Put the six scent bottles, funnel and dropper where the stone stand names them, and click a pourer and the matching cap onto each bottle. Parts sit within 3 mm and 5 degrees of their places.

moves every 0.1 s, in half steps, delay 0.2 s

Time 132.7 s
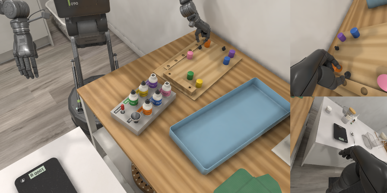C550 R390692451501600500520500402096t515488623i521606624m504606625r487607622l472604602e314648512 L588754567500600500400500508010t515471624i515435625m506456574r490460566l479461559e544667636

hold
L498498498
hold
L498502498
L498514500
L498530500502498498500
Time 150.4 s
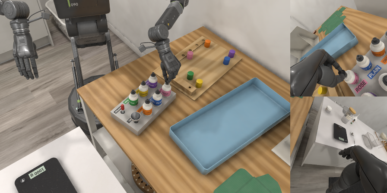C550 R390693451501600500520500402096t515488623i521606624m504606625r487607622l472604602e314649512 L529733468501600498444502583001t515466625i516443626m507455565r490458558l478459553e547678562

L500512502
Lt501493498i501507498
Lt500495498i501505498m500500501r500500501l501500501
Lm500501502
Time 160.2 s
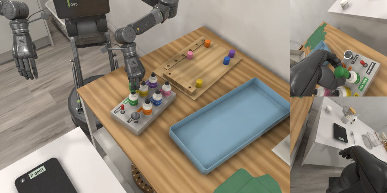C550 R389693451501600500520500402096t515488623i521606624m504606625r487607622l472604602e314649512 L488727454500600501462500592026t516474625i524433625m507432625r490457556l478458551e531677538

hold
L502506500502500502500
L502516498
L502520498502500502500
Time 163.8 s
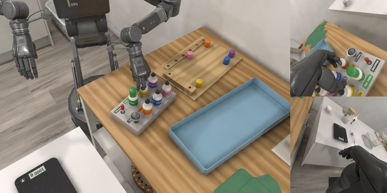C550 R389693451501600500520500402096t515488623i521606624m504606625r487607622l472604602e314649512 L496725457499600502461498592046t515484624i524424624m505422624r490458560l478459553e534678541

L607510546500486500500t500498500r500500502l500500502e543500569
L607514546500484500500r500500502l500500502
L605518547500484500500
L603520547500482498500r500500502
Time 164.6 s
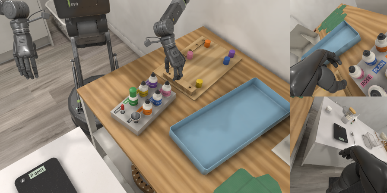C550 R390693451501600500520500402096t515488623i521606624m504606625r487607622l472604602e314649512 L537730474499600500444499583044t515483624i524424625m506424625r490459566l478461559e550678568

L603526545500484498500e512494551
L601530545500488498500
L599536545500490498500
L589548540500494500500
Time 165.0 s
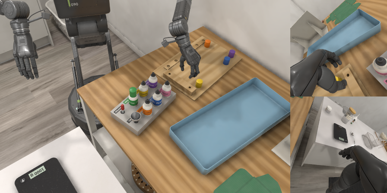C550 R390693451501600500520500402096t515488623i521606624m504606625r487607622l472604602e314649512 L557735483500600500435500576044t515483624i524424625m506424625r490460566l478461559e553678579

L576556533498496500500
L548558523
L523550512
L504530504500500498500
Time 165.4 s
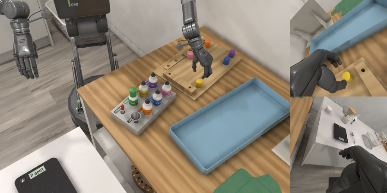C550 R390693451501600500520500402096t515488623i521606624m504606625r487607622l472604602e314649512 L574745490499600500432500573044t515483624i524424625m506424625r490460566l478461559e554679585

hold
hold
hold
hold
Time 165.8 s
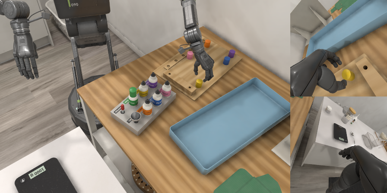C550 R390693451501600500520500402096t515488623i521606624m504606625r487607622l472604602e314649512 L575751491500600500432500573044t515483624i524424625m506424625r490460566l478461559e554681585

hold
hold
L496496500
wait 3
L498518502
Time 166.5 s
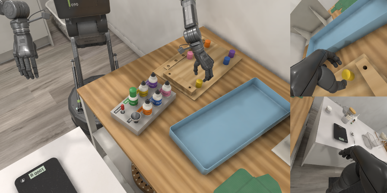C550 R390693451501600500520500402096t515488623i521606624m504606625r487607622l472604602e314649512 L575751490500600500432500573044t515483624i524424625m506424625r490460566l478461559e554681585

L498538502
L498550502
L498542500t500498500i500503500m500503500
L498530500t500492500i500508500m500508500
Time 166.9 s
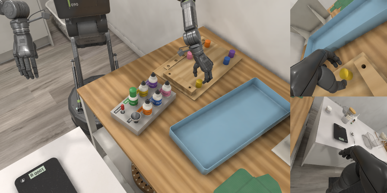C550 R390693451501600500520500402096t515488623i521606624m504606625r487607622l472604602e314649512 L575755490500600500432500573044t515483624i524424625m506424625r490460566l478461559e553682584

L498518502t500489500i500512500m500512500
Lt500489500i500512500m500512500
Lt500490500i500506500m500505500
Lt500498499i499501499m500500499
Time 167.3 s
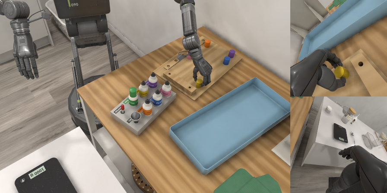C550 R390693451501600500520500402096t515488623i521606624m504606625r487607622l472604602e314649512 L575761490500600500432500573028t515476624i524433626m506432626r490460566l478461559e553684582

Lt501493498i499502499m500502498r500500498l501500498
Lt501492498r500500497
L498494500t501491498i499506499m500506499l501499497
L498472500r500500497
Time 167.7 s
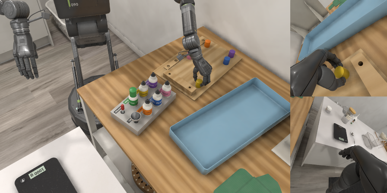C550 R390693451501600500520500402096t515488623i521606624m504606625r487607622l472604602e314649512 L575761490500600500432500573027t515475624i524433626m506433625r490460565l479461558e553684582

L494446500r500500497l500500498
L480416497r500500497l500500498
L463402491e503472508
L441402484500502500500r500500497l500499498e502472500
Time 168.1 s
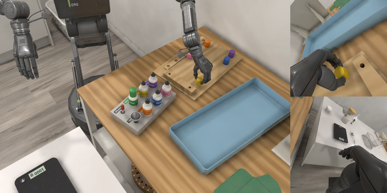C550 R390693451501600500520500402096t515488623i521606624m504606625r487607622l472604602e314649512 L575755490500600500432500573026t515475624i524434626m507434626r490460561l479460555e553683584

L425412479500506500500e501474492
L409428476502510500500e497488480
L404438473502514500500r500499498l500499498e496490472
L398448471500516500500
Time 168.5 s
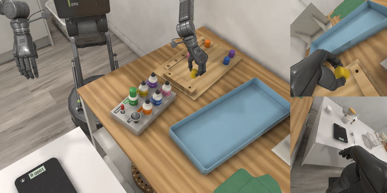C550 R390693451501600500520500402096t515488623i521606624m504606625r487607622l472604602e314649512 L563738487500600500434500575026t515475624i524434626m507434626r490460558l479459553e554678584

L394456471500518500500
L392462470500520500500r499499499
L390466468500522502500
L390470468500522502500
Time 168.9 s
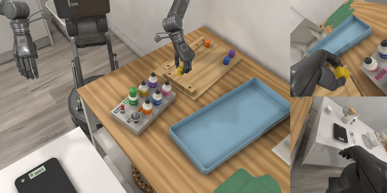C550 R390693451501600500520500402096t515488623i521606624m504606625r487607622l472604602e314649512 L544729481500600500442500582026t515475624i524434626m507434626r490459557l478458551e553677579

L390472468500522500500r500498499e482490443
L390476470500520500500e476488436
L390480470500516500500
L392492472500512502500
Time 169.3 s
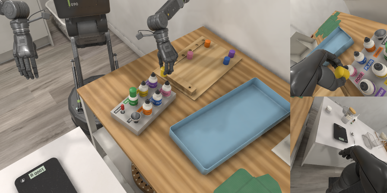C550 R390693451501600500520500402096t515488623i521606624m504606625r487607622l472604602e314649512 L523723475500600500455500589026t515475624i524434626m507434626r490458556l478458551e550676568

L400506473500508500500
L431524481500504500500
L466534492
L494526502
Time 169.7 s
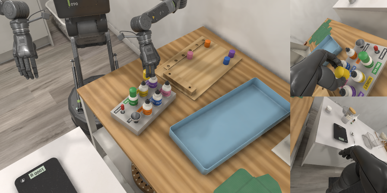C550 R389693451501600500520500402096t515488623i521606624m504606625r487607622l472604602e314649512 L503723469500600500461500592026t515475624i524434626m507434626r490457556l478458551e544676555

hold
L502500502
hold
hold
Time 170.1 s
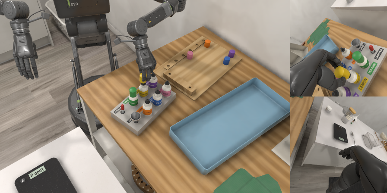C550 R390693451501600500520500402096t515488623i521606624m504606625r487607622l472604602e314649512 L500727469500600500461500592026t515475624i524434626m507434626r490457556l478458551e542678553

hold
hold
L502498504
hold
hold
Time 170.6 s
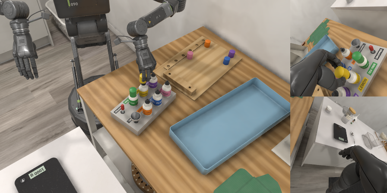C550 R389693451501600500520500402096t515488623i521606624m504606625r487607622l472604602e314649512 L500727468500600500462500592026t515475624i524434626m507434626r490457556l478458551e542678552

hold
L500506500
L502514498
L502520498e498504498
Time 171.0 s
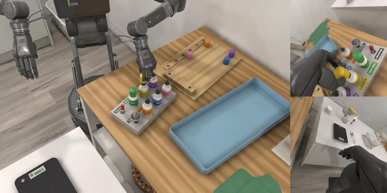C550 R390693451501600500520500402096t515488623i521606624m504606625r487607622l472604602e314649512 L501727469500600500462500592026t515475624i524434626m507434626r490457556l478458551e542678553

L500518500e498504498
L500516502e498504498
L500518504e500506500
L500522502
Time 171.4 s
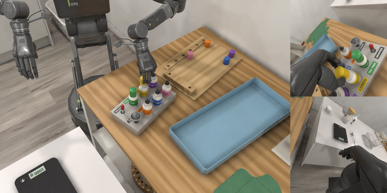C550 R390693451501600500520500402096t515488623i521606624m504606625r487607622l472604602e314648512 L501731468500600500462500592026t515475624i524434626m507434626r490457556l478458551e542679552

L500524502
L500516502
L500506502
hold
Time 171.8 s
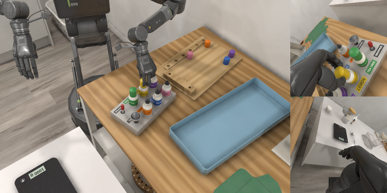C550 R390693451501600500520500402096t515488623i521606624m504606625r487607622l472604602e314649512 L501736468500600500462500592026t515475624i524434626m507434626r490457556l478458551e542681552

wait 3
L500500502
hold
hold
L500510502t501480494i499509497m499509495r500501501l500500501
L500520502t503465487i498517494m499516492r500501502
L502528502t505456479i497522491m499521489r500500501
L502536504t506456479i497521492m499520491l501500500
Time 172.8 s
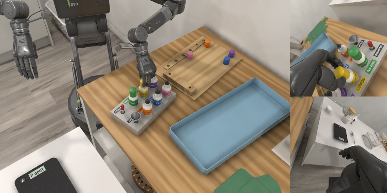C550 R389693451501600500520500402096t515488623i521606624m504606625r487607622l472604602e314649512 L501736468500600500462500592025t515475624i524434626m506435625r490457556l478458551e542681552

L502542504i497522491r500499499
L502544504l500500499
L502544502
hold
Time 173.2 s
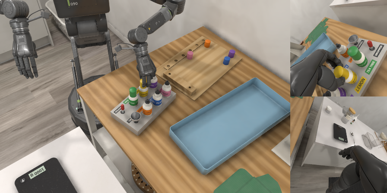C550 R389692452501600500520500402096t515488623i521606624m504606625r487607622l472604602e314649512 L501737468500600498462502592023t514474624i524435625m505436624r490457557l478458552e542682553

hold
L502540504
hold
L502530504
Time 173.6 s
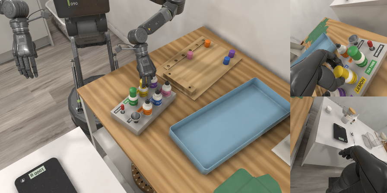C550 R389692452501600500520500402096t515488623i521606624m504606625r487607622l472604602e314649512 L501738468500600498461502592022t513474624i525436624m505437624r490457556l478458551e542683552

L502514504
L502504504t503476493i497511497m500510496
L502498502t500501500i500501500m500501500
L500496502i500499500m500499500
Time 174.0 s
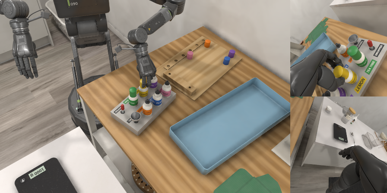C550 R389693451501600500520500402096t515488623i521606624m504606625r487607622l472604602e314649512 L501738468500600499461501592022t513474624i526436624m505437624r490457556l478458551e542683552

Lt500501500i500498500m500498500
L500482504t500498500i500500499m500500499
L500458504t500499500i500500499m500499500
L513436515t501505499i500493500m500493500r500501502l500500501e511470515
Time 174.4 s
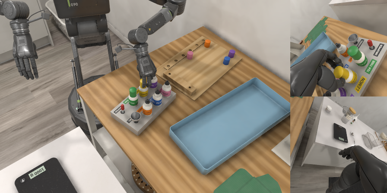C550 R390693451501600500520500402096t515488623i521606624m504606625r487607622l472604602e314649512 L501738468500600500461500592027t513477624i526435625m505436624r490457556l478458551e542682552

L533432538500498500500t502508499i500487501m501488501r500502503l501502503e525462540
L558444564500496500500t502508500i499486501r500501503l501502506
L573470581500494500500t501503501i498495501m501495501r500501506l500501503
L580490588500490500500t500499501r500501505l500500502
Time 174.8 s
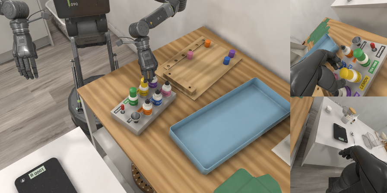C550 R389693450501600500520500402096t515488623i521606624m504606625r487607622l472604602e314648512 L503728471500600500461500592037t514481624i526428625m505429624r490458558l478459552e544678556

L582504588500486500500t500498500i499503500r500501505l500500502
L580508588502484500500r500500502
L578512586502482500500r500500502
L578512586500478500500l501500502
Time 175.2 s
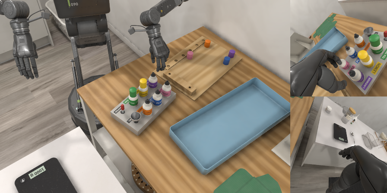C550 R390692451501600500520500402096t515488623i521606624m504606625r487607622l472604602e314649512 L518725487500600500455500590045t515484624i524423625m506424625r490460564l478460556e552676575

L578512586500476500500
L580512588500476500500
L578512588500476500500l500501501
L580514588500474500500
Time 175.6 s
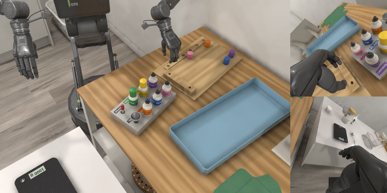C550 R390693451501600500520500402096t515488623i521606624m504606625r487607622l472604602e314649512 L534727503500600500443500582044t515483624i524423625m506424625r490460566l479460559e555675595

L578512588502472500500
L580512588502472498500m501499500
L578512586500474498500e476492583
L578514586500474500500
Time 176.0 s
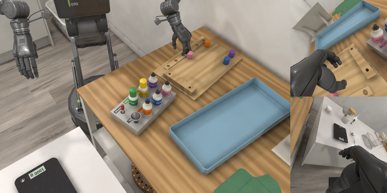C550 R390693451501600500520500402096t515488623i521606624m504606625r487607622l472604602e314649512 L550730520500600500430500572044t515483624i524423625m506424625r490460566l479461560e552673614

L578512584500474500500
L580516586502474500500
L578516586500478500500
L578516586500480500500
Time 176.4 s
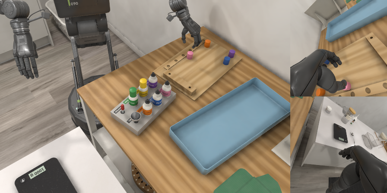C550 R390692451501600500520500402096t515488623i521606624m504606625r487607622l472604602e314648512 L565733537500600500419500558044t515483624i524423625m507423625r490460566l479461560e547671629

L578518586500482498500e471494546
L578520584500484498500e473496540
L576526583500486500500e478498531
L575530579500490500500e482496525
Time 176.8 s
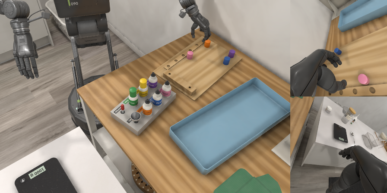C550 R390692451501600500520500402096t515488623i521606624m504606625r487607622l472604602e314648512 L581737553500600500411500546044t515483624i524423625m507423625r490460566l479461560e541669640

L571542575502492500500
L554546558
L532548534
L511534513
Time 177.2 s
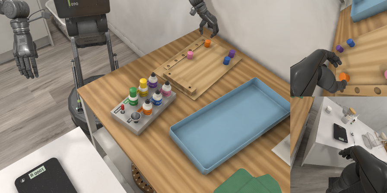C550 R390692451501600500520500402096t515488623i521606624m504606625r487607622l472604602e314649512 L595743569499600500408500539044t515483624i524423625m507423625r490460566l479461560e538668645

L502516502500500498500
hold
L498498498
hold
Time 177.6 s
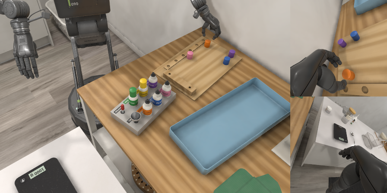C550 R390692451501600500520500402096t515488623i521606624m504606625r487607622l472604602e314649512 L600751574500600500408500539044t515483624i524423625m507423625r490460566l479461560e539669644

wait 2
L498498496
L496496496
L496496496
hold
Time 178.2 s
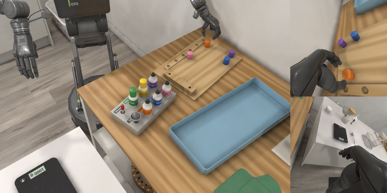C550 R390692451501600500520500402096t515488623i521606624m504606625r487607622l472604602e314649512 L600751574500600500408500539044t515483624i524423625m507423625r490460566l479461560e539669644

hold
L498520498
L498540498
L498550498
L498542498t500498500i500503500m500502500
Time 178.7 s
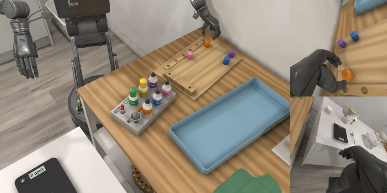C550 R390692451501600500520500402096t515488623i521606624m504606625r487607622l472604602e314649512 L600751574500600500408500539044t515483624i524423625m507423625r490460566l479461560e539669643

L498530498t500492500i500508500m500508500
L498518498t500488500i500512500m500512500
Lt500489500i500512500m500512500
Lt500490500i500510500m500510500
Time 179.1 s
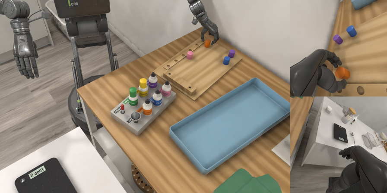C550 R390692451501600500520500402096t515488623i521606624m504606625r487607622l472604602e314649512 L600760573500600500408500539039t515481624i524427625m507426625r490460566l479461560e541671640

Lt501499499i500500499m499500499
L498500500t501493498i499500499m499501498r500500498l500499498
Lt501491497i499501499m499502498r500500497l501500497
L498494498t501490498i499504499m500505499l501499497
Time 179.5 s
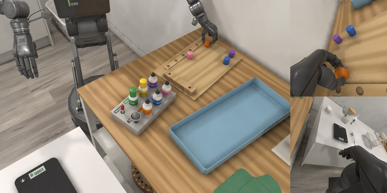C550 R390692451501600500520500402096t515488623i521606624m504606625r487607622l472604602e314649512 L600761573500600500408500539026t515476625i524435626m507434626r490460566l479461560e542671640

L496472494t500492499i499505499r500500497l501499497e491500513
L491446487r500500497
L474426464m500505498l500500498
L454422441500502500500t500491498r500500497l500500498
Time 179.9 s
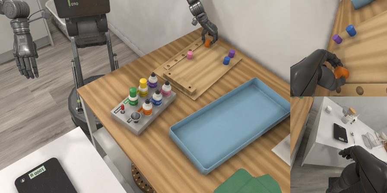C550 R390692451501600500520500402096t515488623i521606624m504606625r487607622l472604602e314649512 L599760573500600500408500539026t515474624i524433625m506433626r490460563l479460556e541671640

L440432418500504500500
L436444409500506500500r500499497l500499498
L433456403500508500500
L431462401500512500500
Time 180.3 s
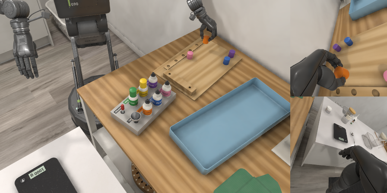C550 R390692451501600500520500402096t515488623i521606624m504606625r487607622l472604602e314649512 L592746564500600500408500540026t515475625i523434625m506433625r491460559l479460554e540670641

L429468399500514500500r499499498l500499498
L431470401500516500500
L427472399500516502500
L427476399500518502500
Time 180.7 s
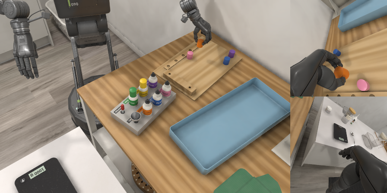C550 R390692451501600500520500402096t515488623i521606624m504606625r487607622l472604602e314649512 L580739545500600500411500546026t515475624i523434625m506433625r490459557l479459552e546671633

L429478401500520500500
L429478399498522500500
L427478399498522500500
L427478399500522500500
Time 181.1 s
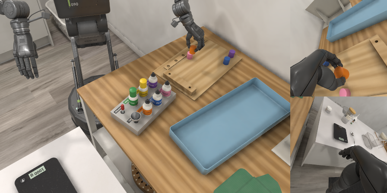C550 R390693451501600500520500402096t515488623i521606624m504606625r487607622l472604602e314649512 L566735526500600500417500556026t515475624i523434625m506433625r490458556l478458551e551673618

L427478401500522500500e511504401
L427478401500522500500e503500398
L429476403498522500500e497496400
L427478401500522500500
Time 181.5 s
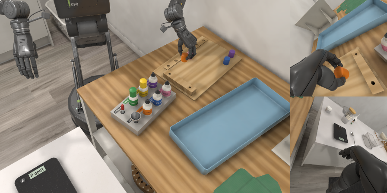C550 R390693451501600500520500402096t515488623i521606624m504606625r487607622l472604602e314649512 L552731506500600500426500568026t515475624i523434625m506433625r490458556l478458551e554675600

L429478403500520500500
L429478403498520500500
L429478403498518500500
L429480403498518500500
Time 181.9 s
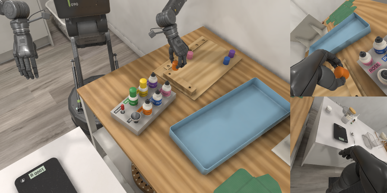C550 R390693451501600500520500402096t515488623i521606624m504606625r487607622l472604602e314649512 L539727487500600500437500578026t515475624i523434625m506433625r490458556l478458551e553675580

L427480403500516500500
L427482403500514500500e449490398
L429484403498512500500e443490402
L429488401498510498500e436492407
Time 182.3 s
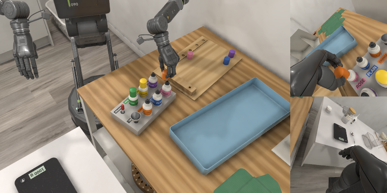C550 R390693451501600500520500402096t515488623i521606624m504606625r487607622l472604602e314649512 L525724468500600500447500585026t515475624i523434625m506433625r490458556l478458551e547674560

L430498405498506500500e430502411
L434508411498504500500e426506417
L454524439
L476534470
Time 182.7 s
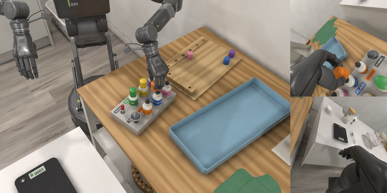C550 R390693451501600500520500402096t515488623i521606624m504606625r487607622l472604602e314649512 L511722448500600500453500588026t515475624i523434625m506433625r490458556l478458551e534673542

L494528494
L502512502
hold
hold
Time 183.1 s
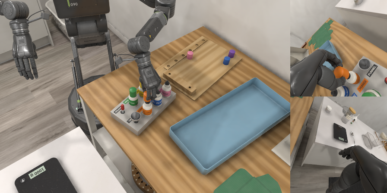C550 R389693451501600500520500402096t515488623i521606624m504606625r487607622l472604602e314649512 L504727440500600500453500588026t515475624i523434625m506433625r490458556l478458551e527676534

hold
hold
hold
L502498506
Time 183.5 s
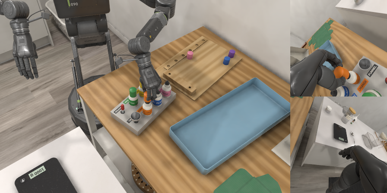C550 R389693451501600500520500402096t515488623i521606624m504606625r487607622l472604602e314649512 L505727440500600500453500588026t515475624i523434625m506433625r490458556l478458551e527676534

hold
Lt499491498m500504499r500499500
hold
hold
